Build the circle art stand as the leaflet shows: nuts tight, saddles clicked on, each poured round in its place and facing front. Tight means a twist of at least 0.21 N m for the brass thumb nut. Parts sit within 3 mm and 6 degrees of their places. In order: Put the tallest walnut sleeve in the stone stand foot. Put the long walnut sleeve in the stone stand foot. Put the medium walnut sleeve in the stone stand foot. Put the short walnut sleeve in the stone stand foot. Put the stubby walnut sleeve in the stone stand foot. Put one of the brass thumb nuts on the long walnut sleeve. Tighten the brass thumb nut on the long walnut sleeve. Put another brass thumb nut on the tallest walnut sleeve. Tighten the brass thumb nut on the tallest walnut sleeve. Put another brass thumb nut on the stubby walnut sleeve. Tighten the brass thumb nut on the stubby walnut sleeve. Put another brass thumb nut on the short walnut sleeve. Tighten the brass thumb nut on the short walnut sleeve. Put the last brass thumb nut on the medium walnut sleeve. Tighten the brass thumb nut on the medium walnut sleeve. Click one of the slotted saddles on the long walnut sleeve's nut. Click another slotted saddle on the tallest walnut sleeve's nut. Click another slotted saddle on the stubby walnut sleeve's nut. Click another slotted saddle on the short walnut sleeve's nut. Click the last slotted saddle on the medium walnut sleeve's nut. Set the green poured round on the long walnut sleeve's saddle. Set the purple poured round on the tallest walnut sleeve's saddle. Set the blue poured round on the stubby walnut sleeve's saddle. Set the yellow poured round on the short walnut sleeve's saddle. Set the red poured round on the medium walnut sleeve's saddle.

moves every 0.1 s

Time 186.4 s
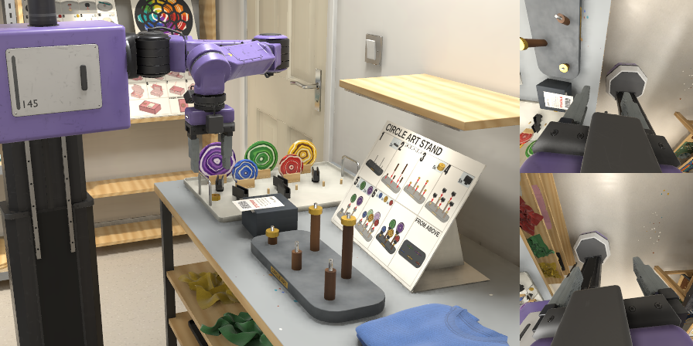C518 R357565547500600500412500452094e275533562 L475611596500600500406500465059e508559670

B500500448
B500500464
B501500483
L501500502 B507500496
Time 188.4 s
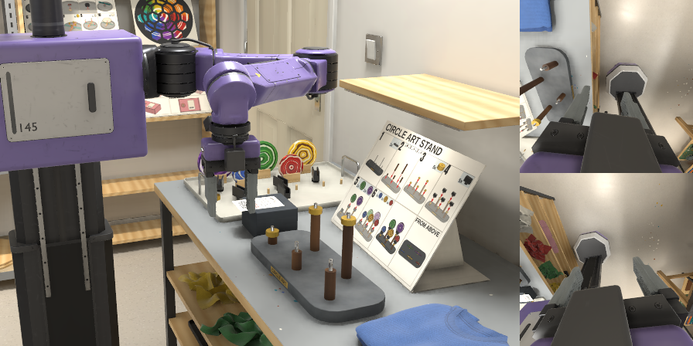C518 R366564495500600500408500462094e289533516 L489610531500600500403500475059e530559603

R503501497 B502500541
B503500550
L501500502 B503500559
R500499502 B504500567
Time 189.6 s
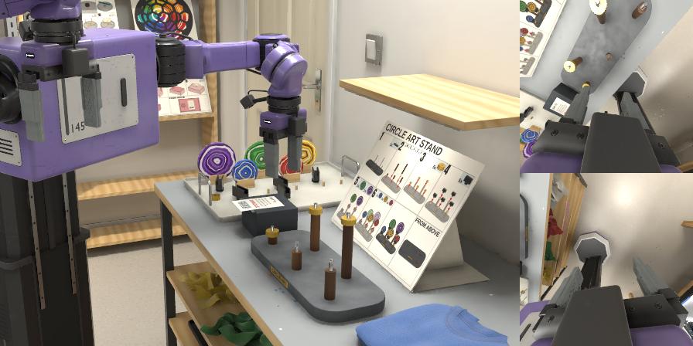C518 R433565493500600500445500417094e356533467 L513611591500600500434500425059e506559675

B505500579
B505500574
B505500567
B504500559
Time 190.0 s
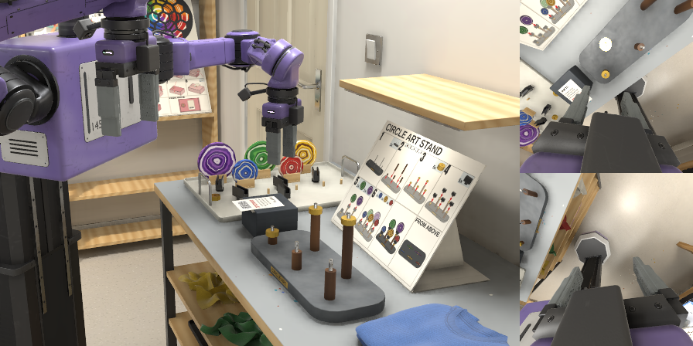C518 R454564502500600500464500407094e385533460 L513611615500600500451500413059e488559695

L500500499 B503500550
R499500499 B503500541
B502500531
L500499499 B502500521
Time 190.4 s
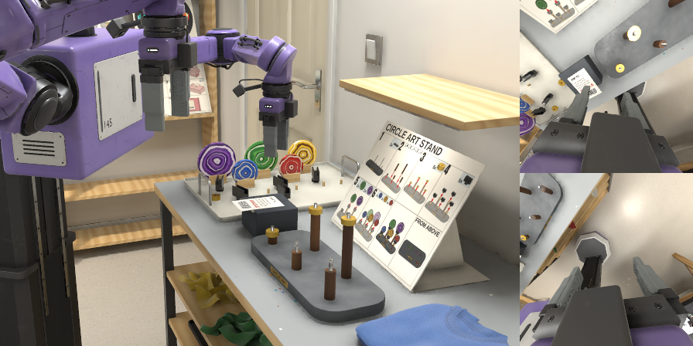C518 R466564509500600500475500403094e402533459 L510611628500600500462500408059e476559705

R499500499
L500499498
hold
hold
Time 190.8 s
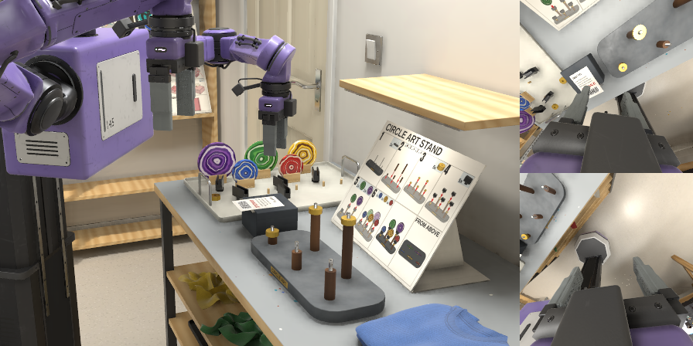C518 R468565510500600500477500403094e405533459 L510611630500600500463500407059e475559706

L500500500
hold
hold
hold
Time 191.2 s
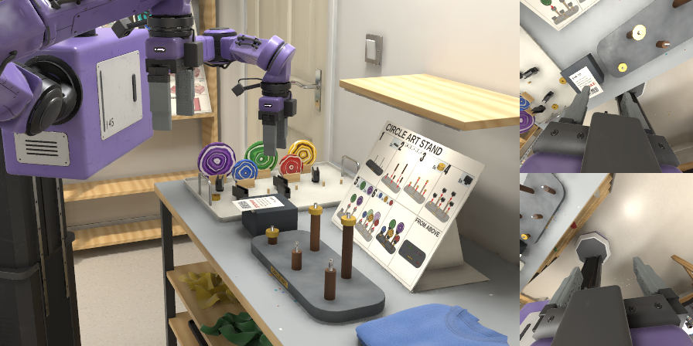C518 R467565510500600500477500403094e404533459 L510611630500600500463500407059e475559706

hold
L498506511500505500497
L496513523500511500500
L493523541500518500495
L491529553500524500500
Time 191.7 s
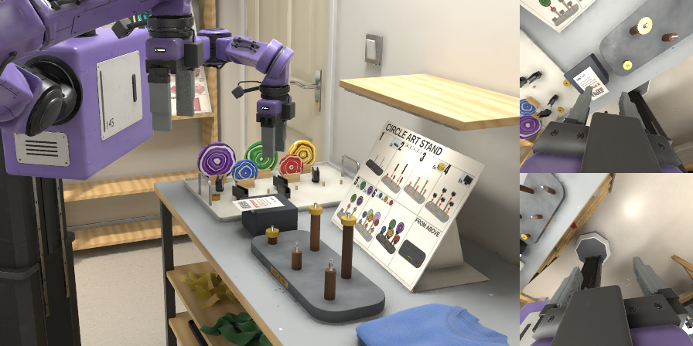C518 R467565509500600500477500403094e404533459 L509614635500600500454500411051e469560709

L490534562500528500495
L490536565500530500493
L489537566500530500500
L489538566500530500500
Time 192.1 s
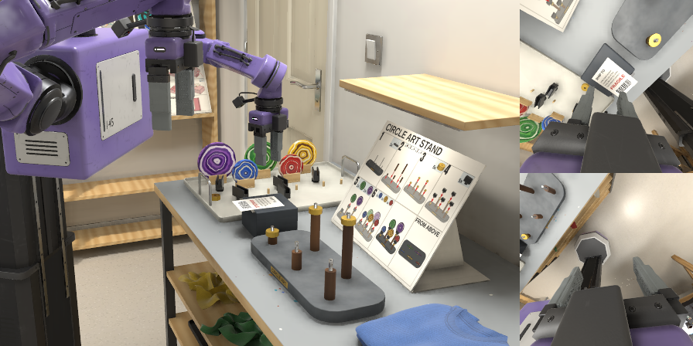C518 R467564510500600500477500403094e404533459 L506624654500600500431500427044e450559717

L490542562500529500500
L491548557500526500500
L493556544501521500500
L495560532501515499500
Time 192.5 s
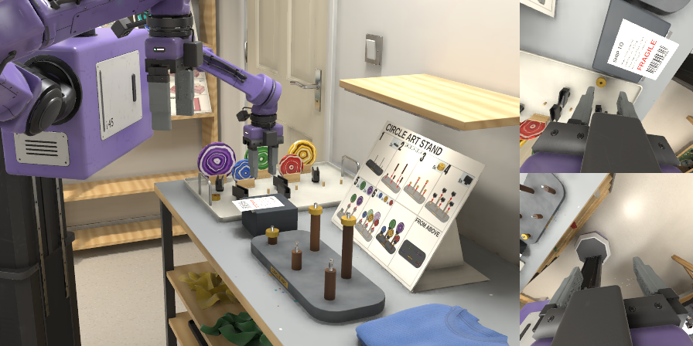C518 R467564510500600500477500403094e404533459 L503641676499600499411499455044e437558719

L497555518501509499500
L498543509
L499526503
hold
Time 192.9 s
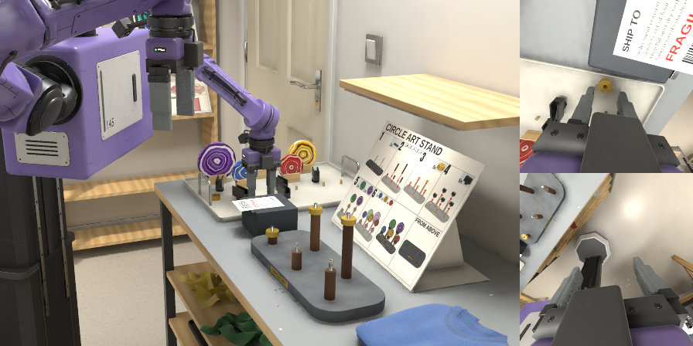C518 R467565510500600500477500403094e404533459 L502657681500600500407500462044e441560719

hold
hold
hold
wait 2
L502510499500501500500
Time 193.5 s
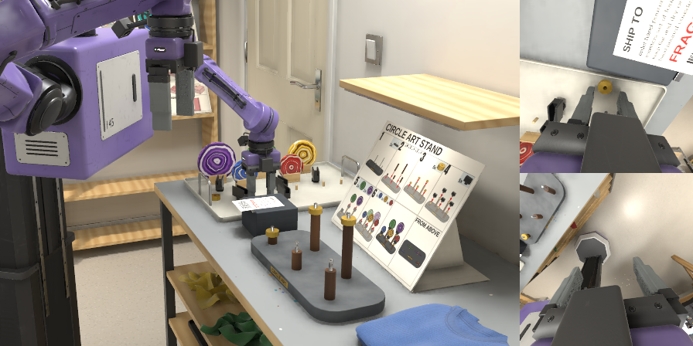C518 R467565510500600500477500403094e404533459 L502658681500600500407500462044e441560719

L503519499
L503526499
L501525500
L500517500
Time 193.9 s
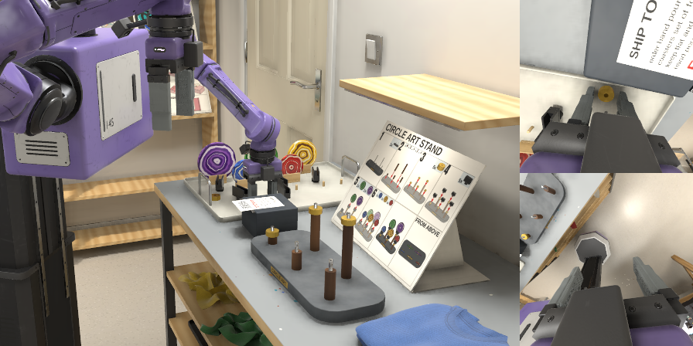C518 R467565510500600500477500403094e404533459 L503664680500600500407500463044e446561718

hold
hold
L500500500500500500492
hold
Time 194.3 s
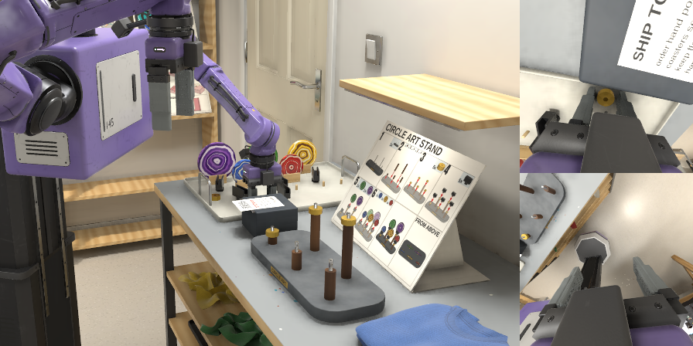C518 R467564510500600500477500403094e404533459 L503667680500600500407500463036e447562718

L500500500500500500492
hold
L500500500500500500492
hold
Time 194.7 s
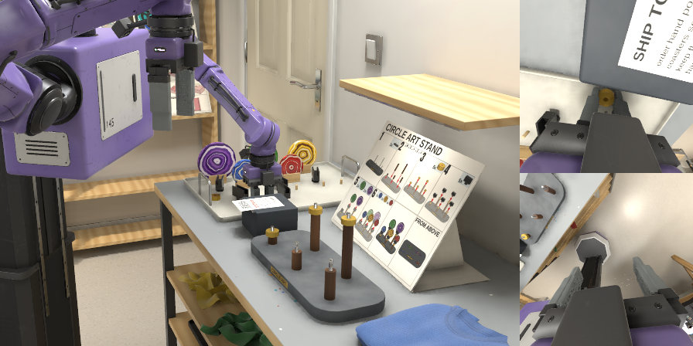C518 R467565510500600500477500403094e404533459 L503667680500600500407500463027e447562718

L500500500500500500492
hold
hold
L500486500
L500471500
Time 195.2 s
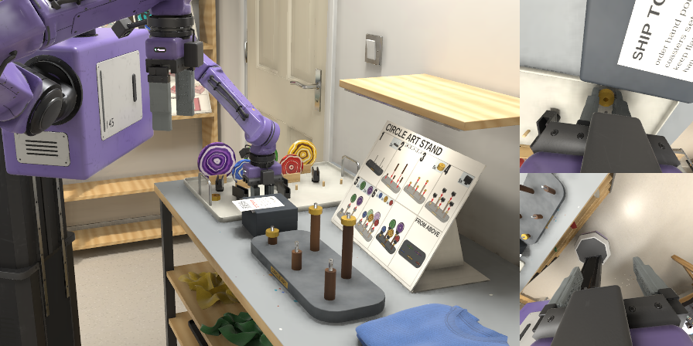C518 R467565510500600500477500403094e404533459 L503665680500600500407500463027e447562718

L501450497499498500500e477490505
Re500500500 L501437493500496500500e474488504
L503428485500492500500
L504428477500488501500
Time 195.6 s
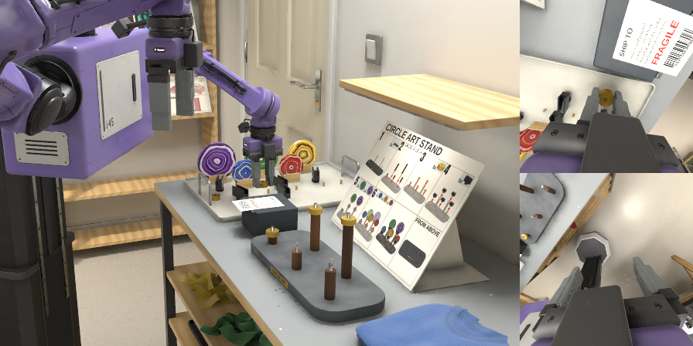C518 R467565510500600500477500403094e404533459 L503645678501600500409501458027e438558719

L507437461500480501500
L510452447500472501500
L512473433500466501500
L514490426500462501500
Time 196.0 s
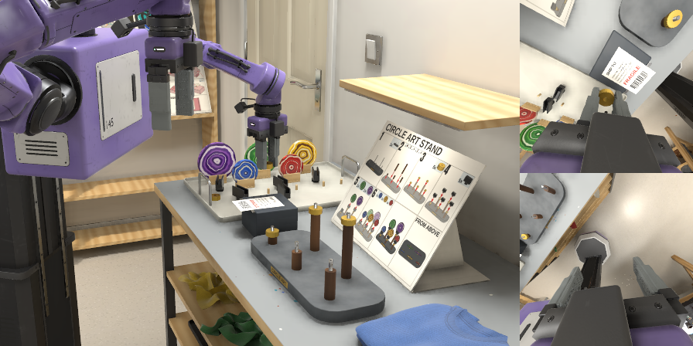C518 R467564510500600500477500403094e404533459 L506630663500600500423500436027e445559718

L514500423500460500500
L514504422500459500500
L514505422499459499500
L513505422499459499500e567512454
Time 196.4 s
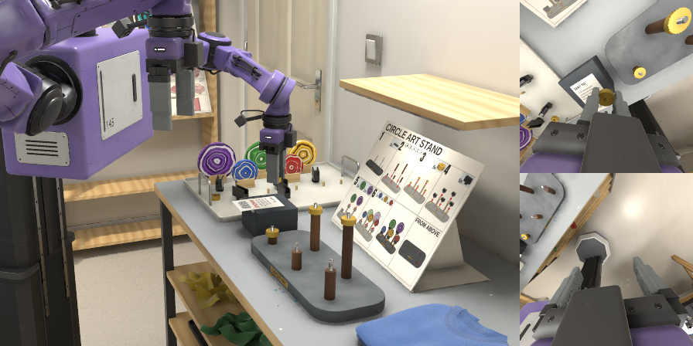C518 R467564510500600500477500403094e404533459 L511631638499600501460501408027e469562709

L513505422499459499500e562510449
L514505421499459500500e557509444
L514506422499459500500e552505438
L514506422499459499500e545504435
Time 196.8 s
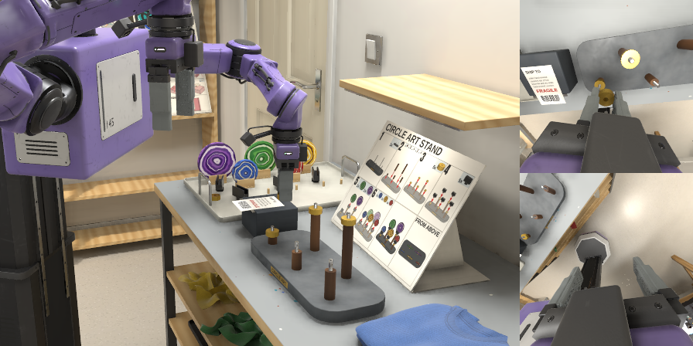C518 R467565510500600500477500403094e404533459 L516633609499600501512501401027e489565691

L513505424499460499500e538503432
L512505428499462499500e530500435
L510504439499468499500e521500444
L509503453499475499500e514501454
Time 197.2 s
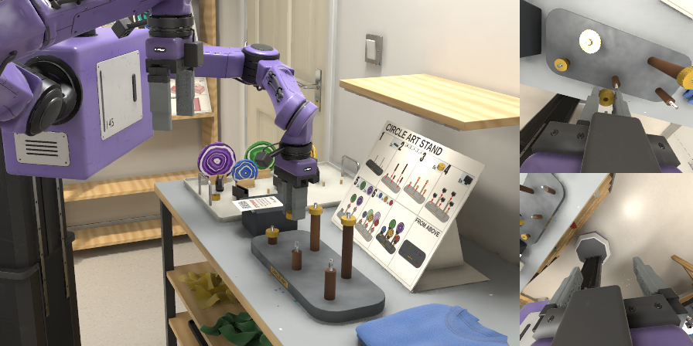C518 R467564509500600500477500403094e404533459 L520635586499600501551501414027e501566669

L506502472499485499500e507499474
L503501487e503500488
hold
L500500500500499500500
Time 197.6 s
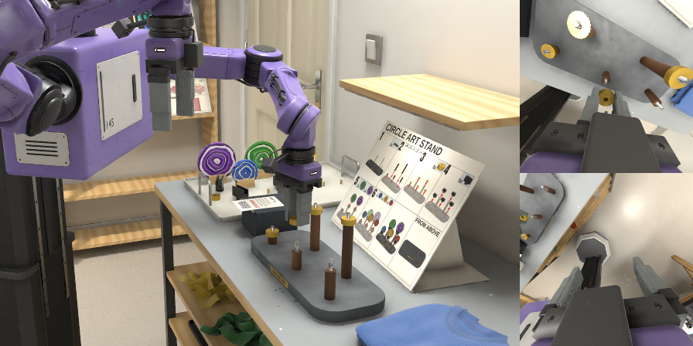C518 R467565510500600500477500403094e404533459 L521635581500600500559500419027e503566662

hold
hold
hold
L501512502500494500500
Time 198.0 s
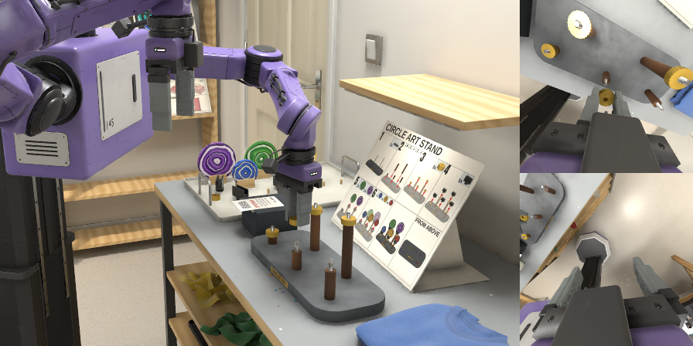C518 R467565509500600500477500403094e404533459 L521635581500600500559500420027e503566662

L501523503500489500500
L501530503500488500500e498515500
L501527501499491500500
L500521501
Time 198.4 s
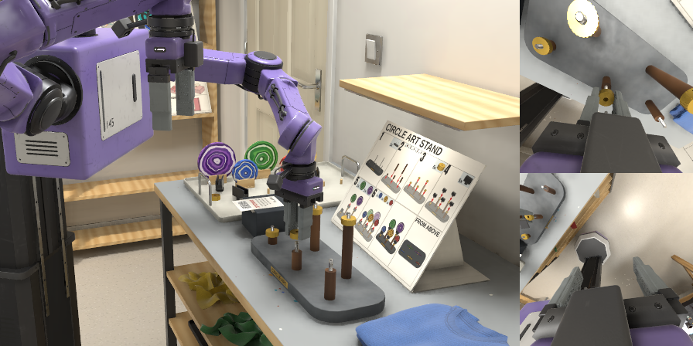C518 R467565510500600500477500403094e404533459 L521644581500600500569500427027e502569661

L500515501
L499509501
hold
hold
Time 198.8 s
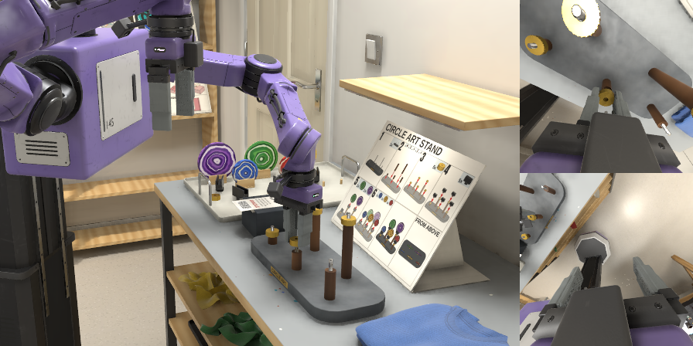C518 R467565510500600500477500403094e404533459 L521647582500600499569500428027e502571661

hold
L500503500
L500507500
L500510500
L500510500500504500500
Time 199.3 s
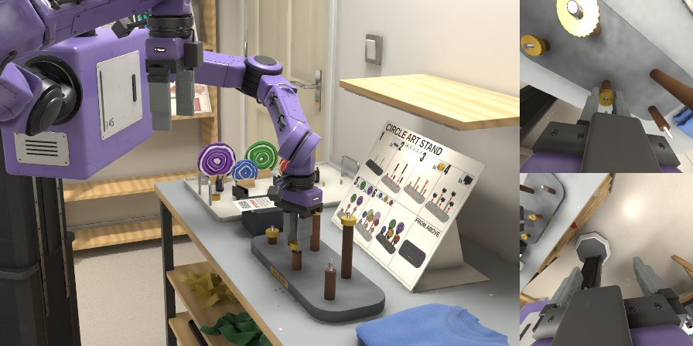C518 R467565510500600500477500403094e404533459 L521650582500600500569500428027e502572661

L500507500500523500500e499508498
L500504500500546500500e498509500
L500501500500563500500e497511502
L500501500500571500500
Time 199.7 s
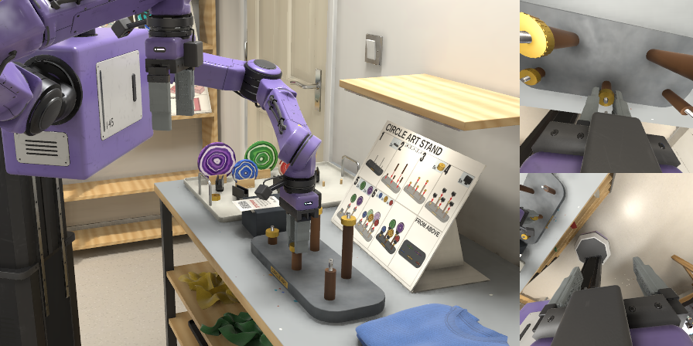C518 R467564510500600500477500403094e404533459 L521651582500600500526500403027e501575660

L499501500500573500500e497510502
L499501500500573500500
L499501501500573500500e497510502
L499501501500573500500
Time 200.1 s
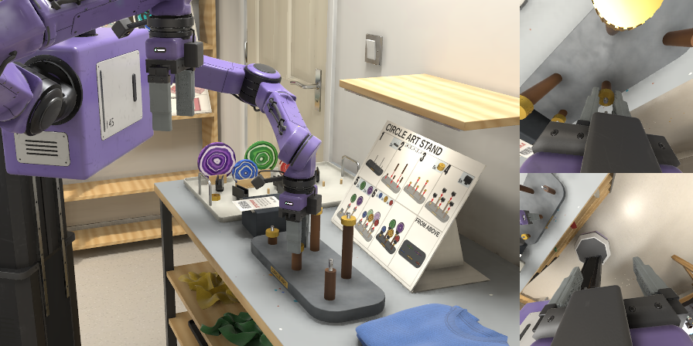C518 R467565509500600500477500403094e404533459 L521651581500600500446500416027e501577661

L499501501500573500500e497510502
L500501502500573500500
L500501502500573500500e496511503
L500502502500573500500
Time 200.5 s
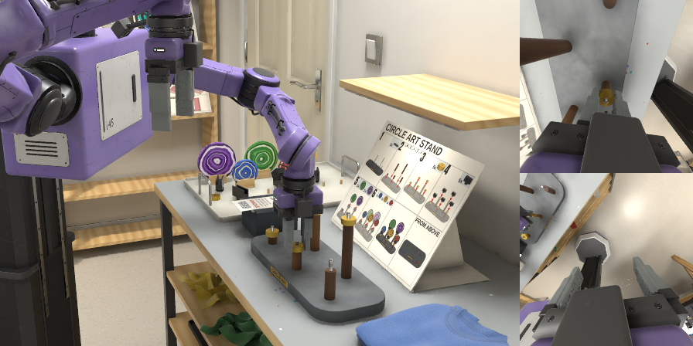C518 R467565509500600500477500403094e404533459 L521651581500600500401500484027e500580661

L500502502500573500500e496510502
L501502502500573500500
L501502502500573500500e496510502
L501502502500573500500
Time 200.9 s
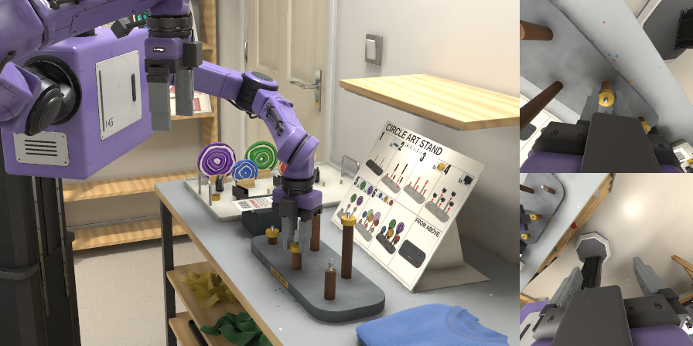C518 R467565509500600500477500403094e404533459 L520651581500600500422500563027e499582661

L502502502500573500500e496510502
L502502502500573500500
L502502501500573500500e497508501
L502502501500572500500
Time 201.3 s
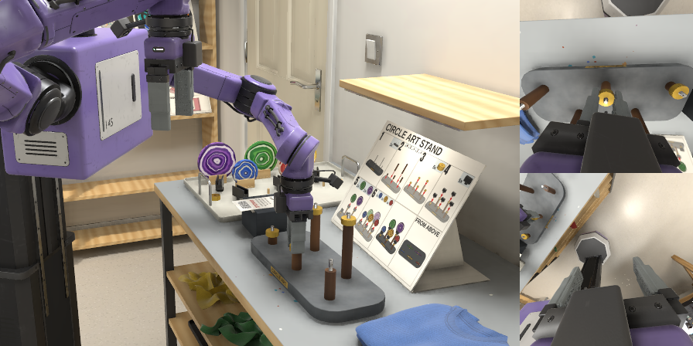C518 R467564510500600500477500403094e404533459 L520651581500600500494500600027e498584661

L502502500500573500500e497508500
L502502500500573500500
L502502500500573500500e496509500
L502502499500573500500
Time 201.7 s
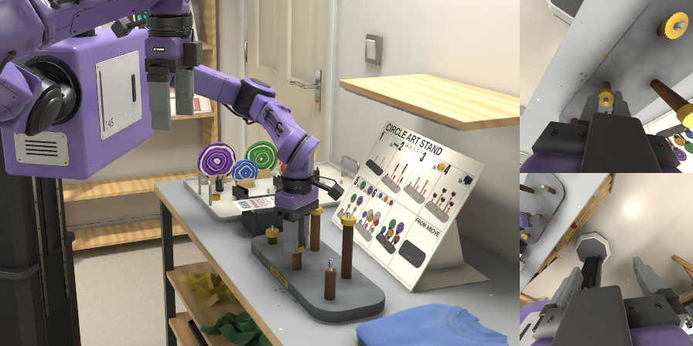C518 R467564510500600500477500403094e404533459 L520651582500600500570500571027e497586662

L502502499500573500500e496509499
L502502499500569500500
L501502498500550500500
hold
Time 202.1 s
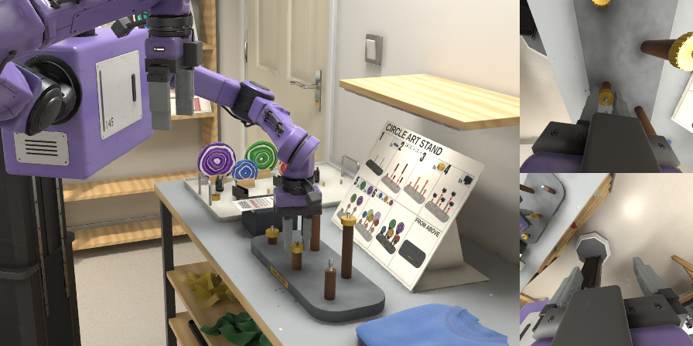C518 R467564510500600500477500403094e404533459 L521651582500600500600500508027e497588662

hold
hold
hold
L500502498500500500511
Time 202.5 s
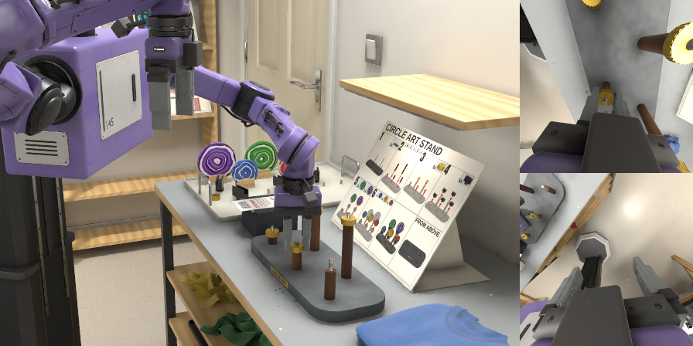C518 R467564510500600500477500403094e404533459 L521651582500600500600500504027e497588662

hold
hold
hold
L500499501500496500500
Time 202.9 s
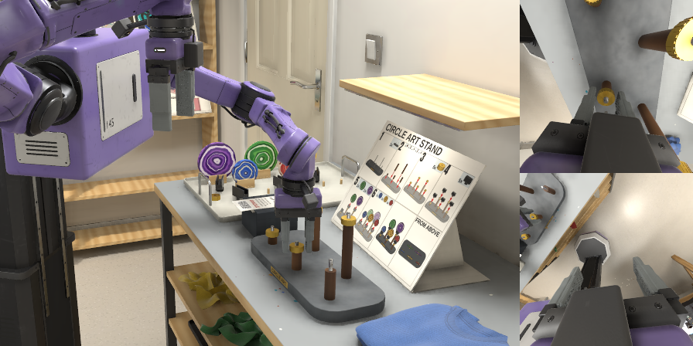C518 R467565509500600500477500403094e404533459 L521651581500600500600500504038e497588661

L500499501500477500500e499502500
L500499500500454500500
L500500500500437500500e501498500
L500500500500430500500
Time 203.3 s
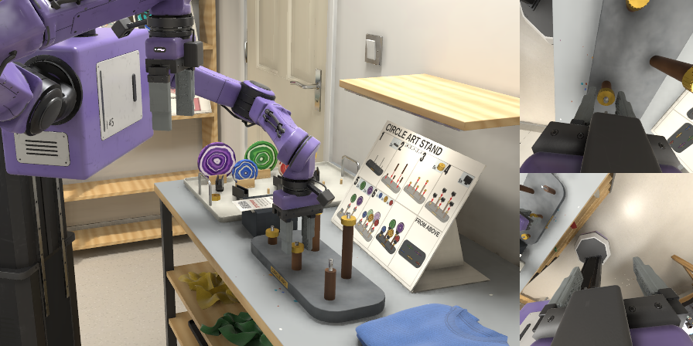C518 R467565509500600500477500403094e404533459 L521651581500600500586500552038e497588661

L500500500500428500500e502495501
L500499500500427500500
L500499500500427500500e502495500
L500500500500427500500
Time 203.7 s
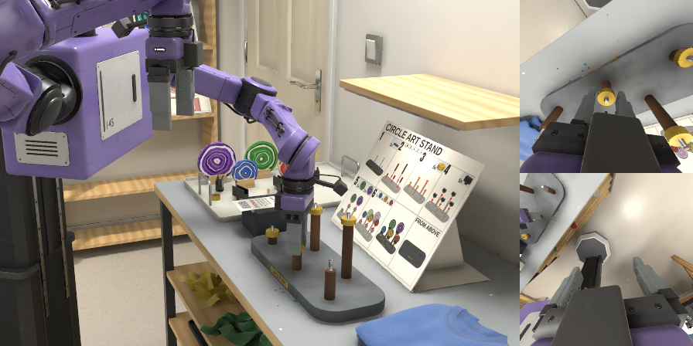C518 R467564510500600500477500403094e404533459 L521651581500600500519500598038e498585661

L500500500500428500500e502495500
L501499500500428500500e502495500
L500500501500428500500
L500499501500427500500e502494500
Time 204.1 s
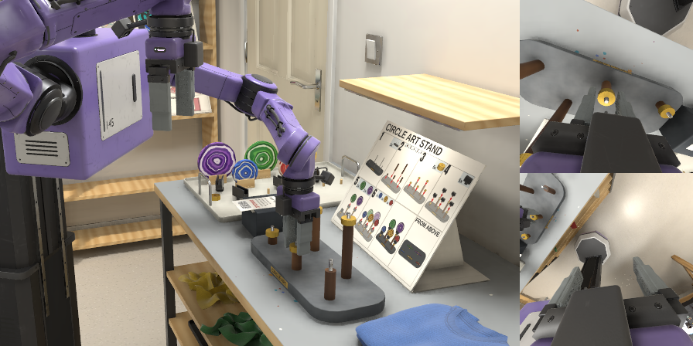C518 R467565510500600500477500403094e404533459 L521651581500600500440500580038e499584661

L500499500500427500500
L499500500500427501500e502495499
L500500500500428501500
L500500500500428501500e502495499
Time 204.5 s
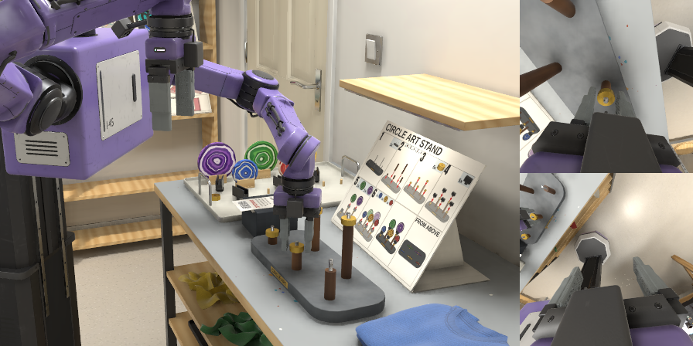C518 R467565510500600500477500403094e404533459 L521651581500600500402500519038e499581661

L501499500500428500500
L500499500500427500500e502494499
L500499500501427500500
L499500500500427501500e502495498
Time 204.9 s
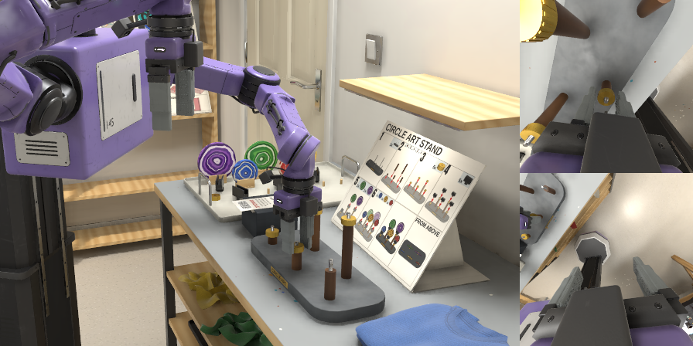C518 R467564510500600500477500403094e404533459 L521651581500600500427500432038e500578661

L500500500500428500500
L500500500500428500500e501495501
L500499500500427500500
L500499500500427500500e502493499
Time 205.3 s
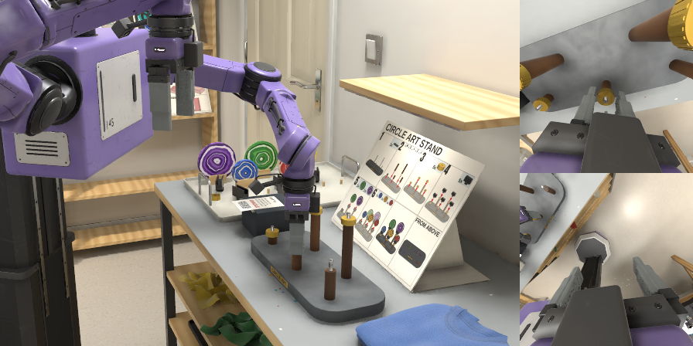C518 R467565510500600500477500403094e404533459 L521651581500600500491500400038e501576660

L500499500500427500500
L500500500500431500500e502493498
L500499500500451500500
hold
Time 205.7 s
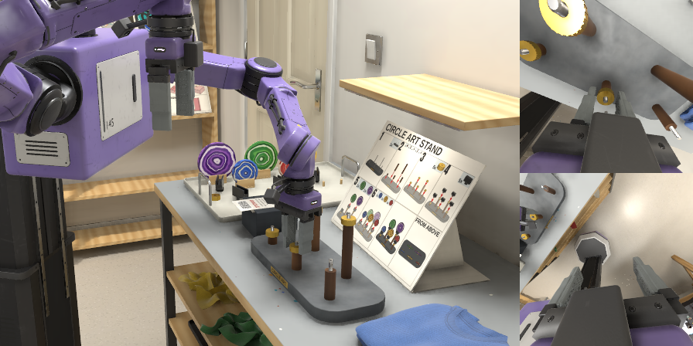C518 R467564510500600500477500403094e404533459 L521651581500600500564500423038e502573660

L500500500500491500500
L500500500500498500492
hold
L500500500500500500492
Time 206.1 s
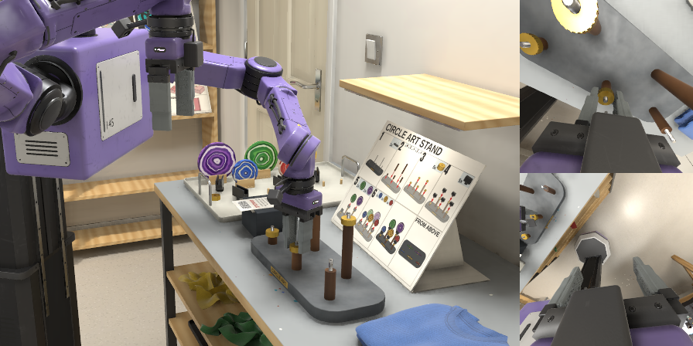C518 R467564510500600500477500403094e404533459 L521651581500600500570500428028e502573660

L500500500500500500492
hold
hold
L500500500499504500492
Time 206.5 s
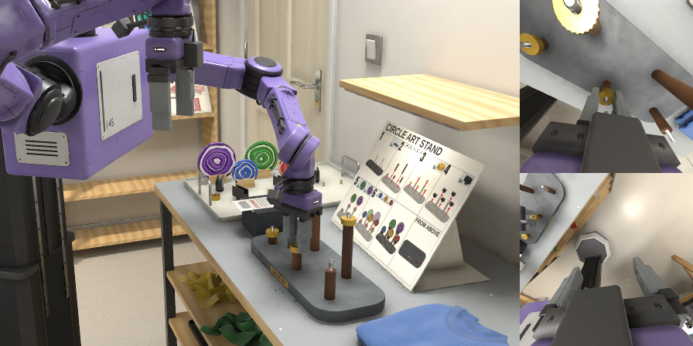C518 R467564510500600500477500403094e404533459 L521651581500600500570500428027e502573660

L500500500499524500500e499505501
L500500500500546500500
L500500500500564500500e497510503
L500500500500570500500
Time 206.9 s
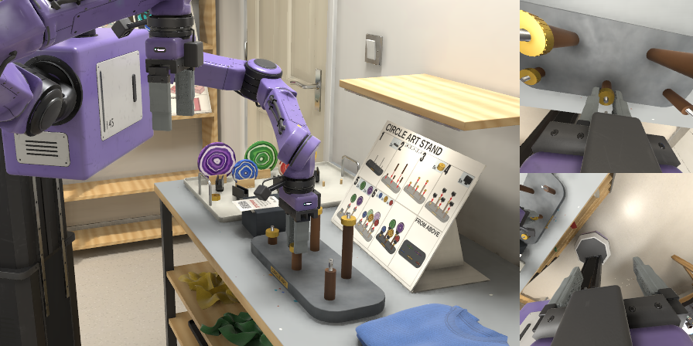C518 R467564510500600500477500403094e404533459 L521651581500600500526500403027e502574660

L500500500499572500500e497511502
L500500500500572500500
L500500500500573500500e497510502
L500500500500573500500
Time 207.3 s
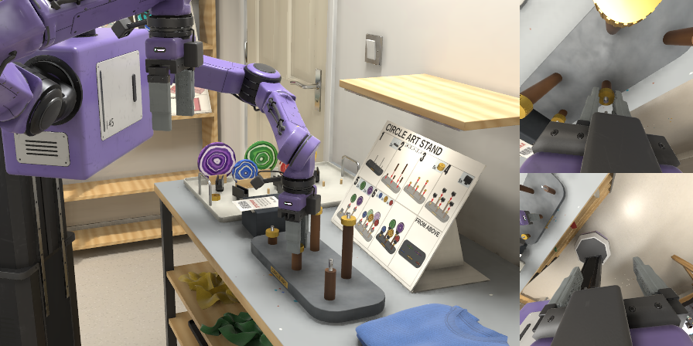C518 R467565509500600500477500403094e404533459 L521651581500600500446500416027e501577661

L500500500500573500500e497510502
L500500500500573500500
L500500500500572500500e497510501
L500500500500572500500
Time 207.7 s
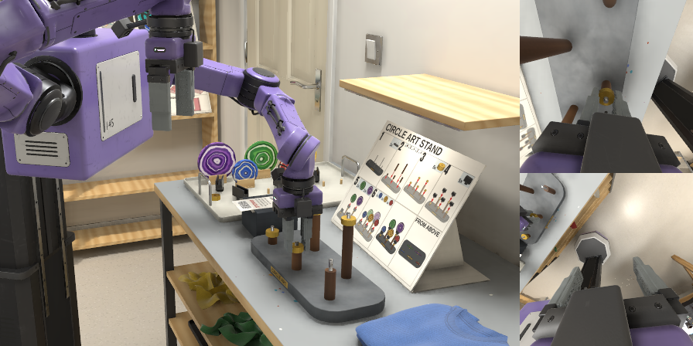C518 R467565510500600500477500403094e404533459 L521651581500600500401500484027e500580661

L500500500500572500500e496510502
L500500500500573500500
L500500500500573500500e496510501
L501500500500573500500
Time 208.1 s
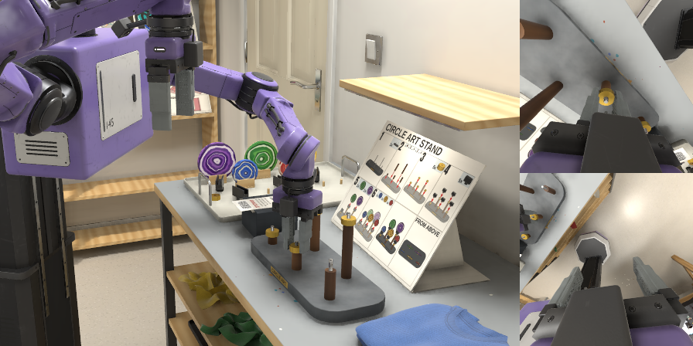C518 R467564510500600500477500403094e404533459 L521651581500600500422500563027e499582661

L501500500500573500500e497508500
L501500500500573500500
L501500500500573500500e497507500
L501500500500572500500
